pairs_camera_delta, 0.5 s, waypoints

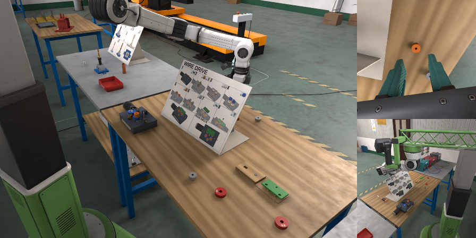R 286 -108 1265, 0 85 53, 43 -48 76, 40. Base. Camera 695, 0 -85 -52

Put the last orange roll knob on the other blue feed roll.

position x=+3 y=+69 z=+38 rotation rx=-0.2 ry=+1.5 rz=+1.5 | base forward=+0 left=+0 turn_left=+0.0
